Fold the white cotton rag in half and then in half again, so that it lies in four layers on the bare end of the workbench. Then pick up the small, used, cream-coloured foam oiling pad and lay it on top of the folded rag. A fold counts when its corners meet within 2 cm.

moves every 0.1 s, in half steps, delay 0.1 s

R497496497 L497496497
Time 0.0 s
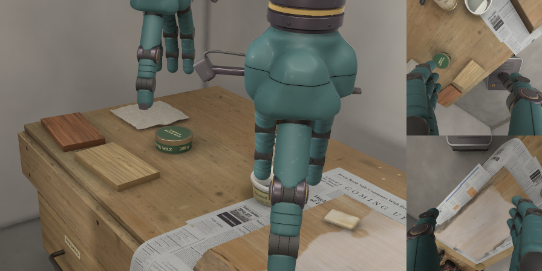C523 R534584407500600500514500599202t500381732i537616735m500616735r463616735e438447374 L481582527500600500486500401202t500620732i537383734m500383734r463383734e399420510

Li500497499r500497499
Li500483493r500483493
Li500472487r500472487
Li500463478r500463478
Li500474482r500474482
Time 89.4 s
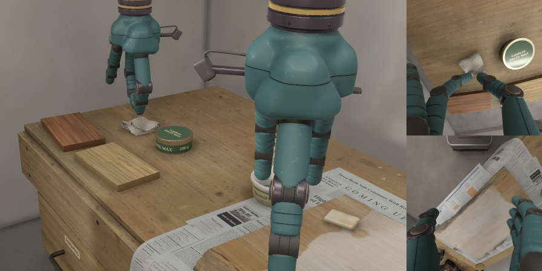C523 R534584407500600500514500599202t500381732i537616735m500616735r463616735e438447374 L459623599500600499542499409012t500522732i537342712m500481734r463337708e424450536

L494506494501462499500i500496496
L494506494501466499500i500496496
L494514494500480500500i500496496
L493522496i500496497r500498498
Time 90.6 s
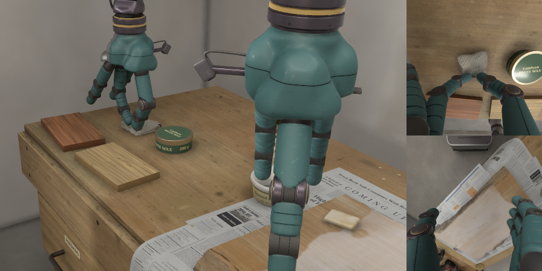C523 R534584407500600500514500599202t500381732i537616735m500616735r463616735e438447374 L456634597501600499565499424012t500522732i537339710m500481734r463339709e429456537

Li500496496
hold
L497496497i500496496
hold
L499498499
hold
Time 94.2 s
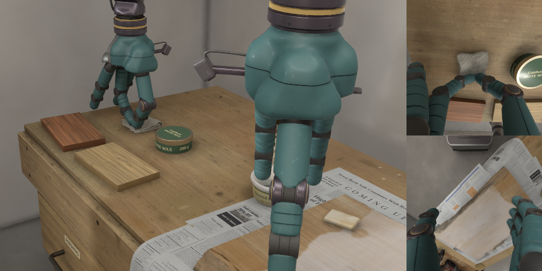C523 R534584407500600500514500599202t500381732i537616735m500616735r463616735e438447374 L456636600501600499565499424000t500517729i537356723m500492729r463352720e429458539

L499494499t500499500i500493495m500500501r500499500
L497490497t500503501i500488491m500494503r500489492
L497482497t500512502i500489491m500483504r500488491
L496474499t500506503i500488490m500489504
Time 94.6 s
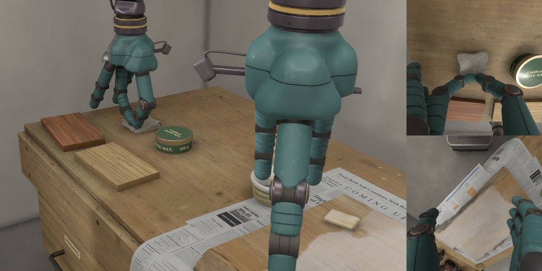C523 R534584407500600500514500599202t500381732i537616735m500616735r463616735e438447374 L456635600501600499565499424001t500518730i537349718m500488731r463348717e429458539

L497458500t500509502i500488490m500489502r500493494
L499444499t500504501m500496501r500493493
L504440501500510500500t500508500m500492500r500494494
L508444506500524500500t500512500m500488500
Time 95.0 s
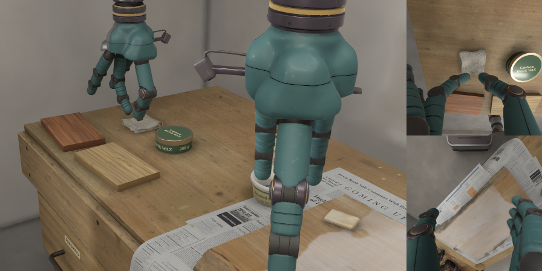C523 R534584407500600500514500599202t500381732i537616735m500616735r463616735e438447374 L456624600501600500563499422026t500528732i537336707m500474734r463338708e425451535

L510450507499530501500
L511452509499530501500
L508458506499530501500
L507466504500530500500
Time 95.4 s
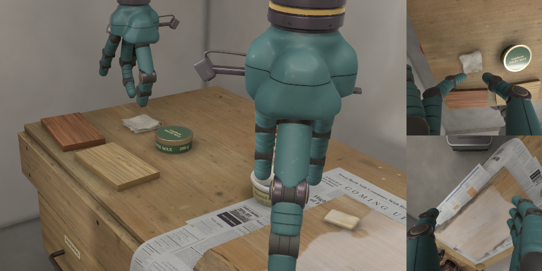C523 R534584407500600500514500599202t500381732i537616735m500616735r463616735e438447374 L459615602501600499544499410046t500538732i537336707m500464734r463336707e422447534

L503480500500520500500
L499490499
hold
L499496499500500500500
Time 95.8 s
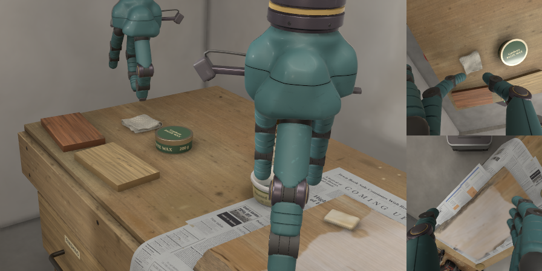C523 R534584407500600500514500599202t500381732i537616735m500616735r463616735e438447374 L459613602500600499535499406046t500539732i537336707m500464734r463336706e421446534

hold
L497496497t500508503m500492503
Lt500526506m500468506
Lt500557506m500444505
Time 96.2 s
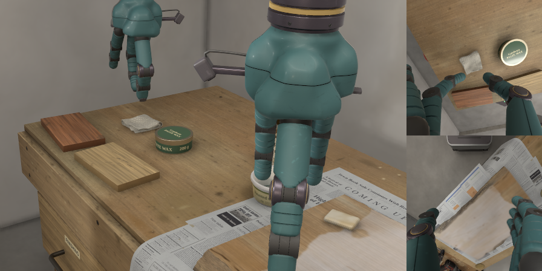C523 R534584407500600500514500599202t500381732i537616735m500616735r463616735e438447374 L459613602500600499535499406056t500543734i537336707m500459737r463336706e421446534

Lt500569498m500441498
Lm500451493
Lt500528494
Lt500514496
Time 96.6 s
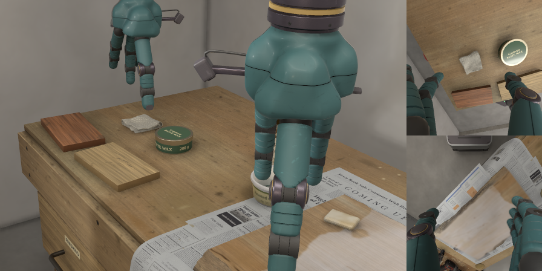C523 R534584407500600500514500599202t500381732i537616735m500616735r463616735e438447374 L459613602500600499535499406198t500613734i537336707m500387735r463336706e421446534

Lt500509497
hold
L503492492500502500500t500489499m500505500
L517480478500510500500m500511500
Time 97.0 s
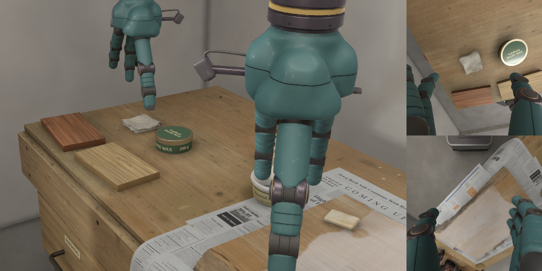C523 R534584407500600500514500599202t500381732i537616735m500616735r463616735e438447374 L459613602500600499535499406202t500619732i537336707m500384734r463336706e421446534

L534466458500516500500t500489499m500512500
L553452437500518500500t500493499m500511500
L563446424501516501500t500494500m500511500
L570448420501516501500t500494500m500511500
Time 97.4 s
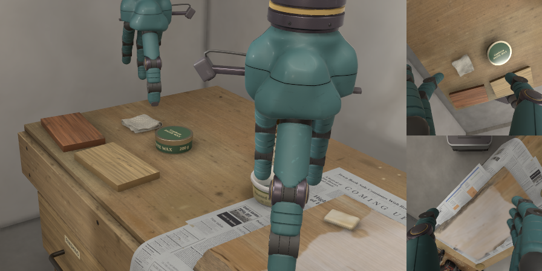C523 R534584407500600500514500599202t500381732i537616735m500616735r463616735e438447374 L468606593501600499524499403177t500604732i537336707m500399735r463336706e420441529

L570454420499518501500t500494500m500511500
L570460420499518501500t500493500m500511500
L571466419499518501500t500492500m500511500
L573470417497516500500t500492500m500512500
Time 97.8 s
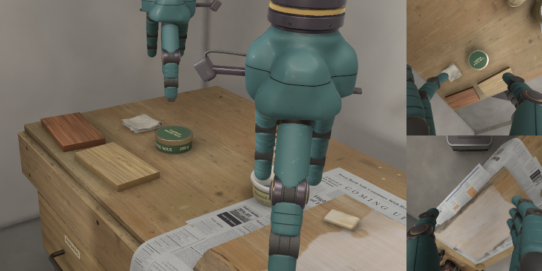C523 R534584407500600500514500599202t500381732i537616735m500616735r463616735e438447374 L483597576500600500512500401155t500596732i537336707m500413735r463336706e421436519

L573474414497516500500t500492500m500512500
L573478414499518499500t500492500m500512500
L574484413500518500500t500491500m500512500
L574488413500518500500t500491500m500512500
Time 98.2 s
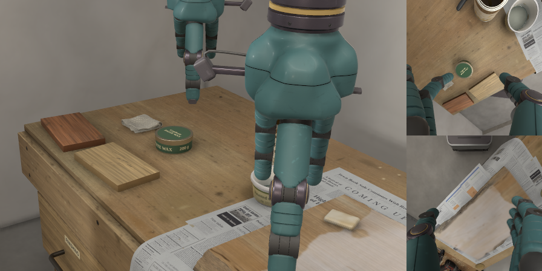C523 R534584407500600500514500599202t500381732i537616735m500616735r463616735e438447374 L500593558500600500499500400131t500587732i537336707m500428735r463336706e425434511

L574492413499518499500t500490500m500512500
L573496414499516499500t500490500m500512500
L573496414499516499500t500490500m500512500
L576498414499518499500t500490500m500512496
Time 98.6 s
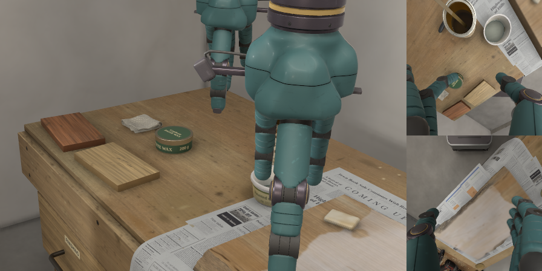C523 R534584407500600500514500599202t500381732i537616735m500616735r463616735e438447374 L518592537499600500485500401102t500575732i537336707m500445735r463336706e435438501

L573498414500518497500t500491499m500512488
L573500414500516497500t500489499m500511483
L573500414500516497500t500489500m500508485
L573502414499518499500t500488500m500504490
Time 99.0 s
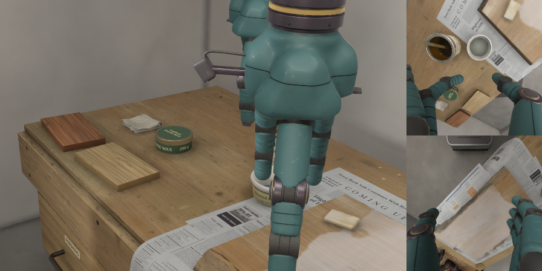C523 R534584407500600500514500599202t500381732i537616735m500616735r463616735e438447374 L535593520499600500473500404074t500563732i537336707m500461718r463336706e444443493

L574504413500518497500t500488499m500503493
L573506414500516497500t500488492
L573508414500516497500t500488486
L574510416500516497500t500489481
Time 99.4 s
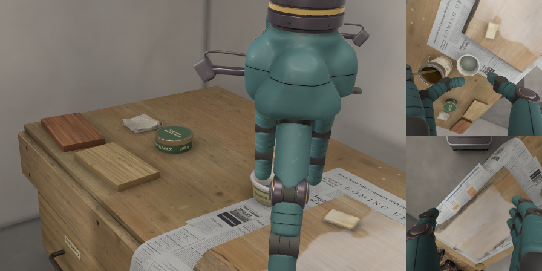C523 R534584407500600500514500599202t500381732i537616735m500616735r463616735e438447374 L551595501498600500460500408055t500548725i537336707m500464711r463336706e455453485

L573516414499516496500t500491487m500501499
L570524417499518496500t500496501i500502502m500505498r500504504
L563532427500516497500t500502501i500500499m500499500r500499500
L550540442500510497500t500500495m500498501
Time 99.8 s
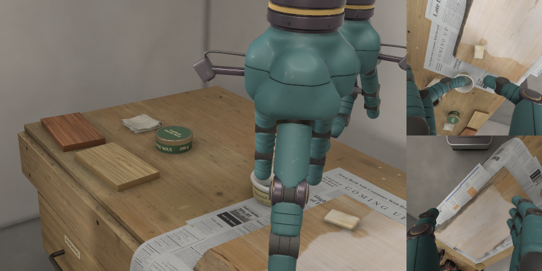C523 R534584407500600500514500599202t500381732i537616735m500616735r463616735e438447374 L565599486498600500450499413044t500539715i537336707m500467709r463338708e462463478

L533542462500506494500t500500498i500501500m500502499r500501501
L516538479t500502500i500495496m500499501r500500499
L503526492t500500498r500500499
R496496499 L499510499t500499496i500494494m500498501r500498498
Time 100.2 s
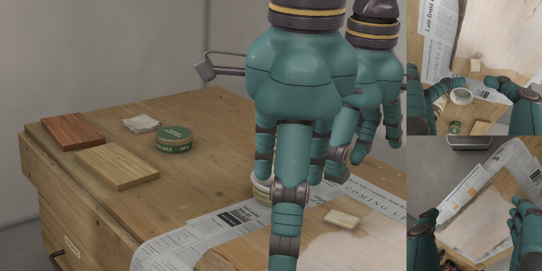C523 R534584407500600500514500599202t500381732i537616735m500616735r463616735e438447374 L572608478499600501446500416047t500540712i537342712m500465710r463338708e469475473

Li500495495m500499500
Li500495495
Li500496496
Li500496496
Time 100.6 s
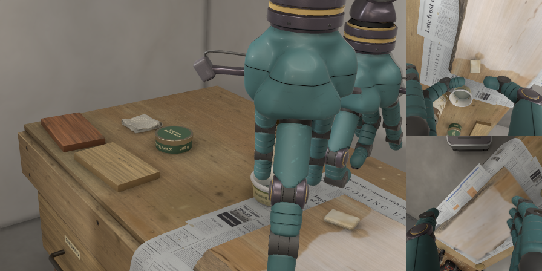C523 R534584407500600500514500599202t500381732i537616735m500616735r463616735e438447374 L572609478500600500447500415046t500539708i537342712m500464711r463335706e469475473

hold
L496496501i500496496
Li500496496
Li500496496
L496496499i500496496
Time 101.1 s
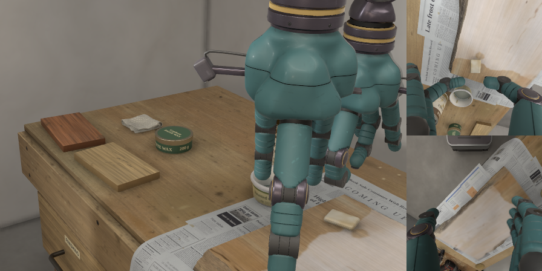C523 R534584407500600500514500599202t500381732i537616735m500616735r463616735e438447374 L572609479500600500447500415046t500539708i537345714m500464711r463335706e469474474

Li500496497
Lt500501500i500495496m500499500
L497506497500502500500i500493494
L499520496i500494494
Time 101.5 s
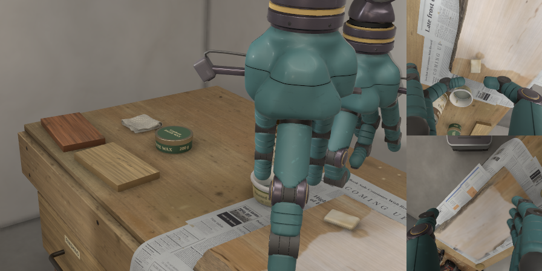C523 R534584407500600500514500599202t500381732i537616735m500616735r463616735e438447374 L572609479500600500447500415047t500539708i537343713m500464711r463335706e469474474

L497538494500504500500i500494494
L499550493500504500500
L500554494500504500500i500493494
L500554494501504499500
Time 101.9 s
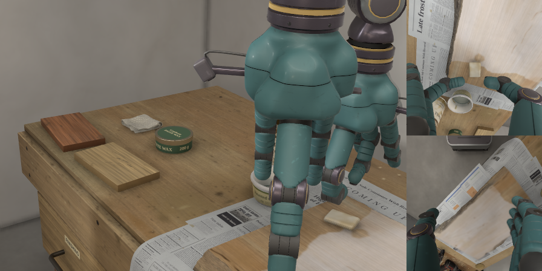C523 R534584407500600500514500599202t500381732i537616735m500616735r463616735e438447374 L572619478499600500444500417048t500539708i537343713m500463711r463335706e471479473

L497548497i500494494
L496540496500502497500i500497497
L499526499i500497497
L496518499i500494495
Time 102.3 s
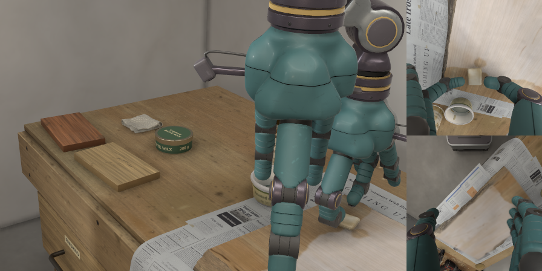C523 R534584407500600500514500599202t500381732i537616735m500616735r463616735e438447374 L572629478500600500443500418048t500539708i537340710m500463711r463335706e474486473

L496508499
Li500498498
hold
hold
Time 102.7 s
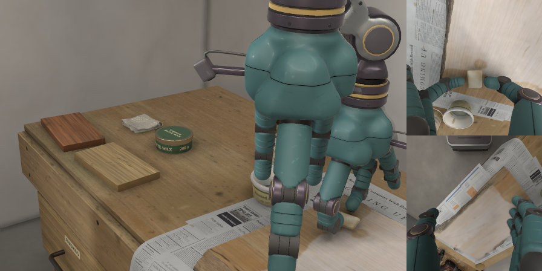C523 R534584407500600500514500599202t500381732i537616735m500616735r463616735e438447374 L572632478500600500443500418048t500539708i537336706m500463711r463335706e474488473

hold
hold
L497496497
L499494496
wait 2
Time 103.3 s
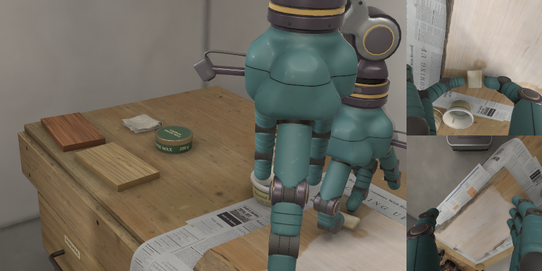C523 R534584407500600500514500599202t500381732i537616735m500616735r463616735e438447374 L572632477500600500443500418048t500539708i537336707m500463711r463335706e474488473

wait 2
L497498500
hold
L497500497
L497498497
